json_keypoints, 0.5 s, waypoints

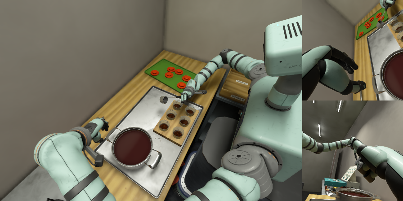R 351 -15 176, -33 89 -33, 42 45 79, 0, tips 54 80 67, 19 38 47, 4 38 45. L 520 358 308, 11 -14 -98, -37 91 -17, 27, tips 12 -19 105, 17 -58 105, 4 -59 105. Base. Camera 238 466 772, 36 -54 -76, -84 -54 -2
{"right": {"points": [390.5, -120.8, 215.1, 346.4, -19.0, 168.2, 354.9, -10.1, 184.0], "thumb": [54.4, 79.8, 66.7], "index": [19.3, 38.1, 47.0], "middle": [4.4, 37.5, 44.5]}, "left": {"points": [507.8, 375.1, 426.3, 511.8, 379.0, 304.2, 529.1, 336.6, 312.3], "thumb": [12.4, -19.5, 104.8], "index": [17.5, -58.5, 105.4], "middle": [3.6, -58.8, 105.1]}, "base": [0.0, 0.0, 0.000]}

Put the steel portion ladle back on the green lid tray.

{"right": {"points": [407.6, -171.3, 220.4, 395.3, -53.9, 196.5, 406.8, -51.1, 212.7], "thumb": [54.1, 79.9, 66.8], "index": [18.9, 40.2, 47.1], "middle": [4.4, 39.4, 44.1]}, "left": {"points": [507.9, 374.9, 426.3, 511.9, 378.7, 304.3, 529.2, 336.6, 312.3], "thumb": [12.4, -19.6, 104.8], "index": [16.8, -58.4, 105.2], "middle": [3.6, -58.9, 105.1]}, "base": [0.0, -0.1, 0.000]}
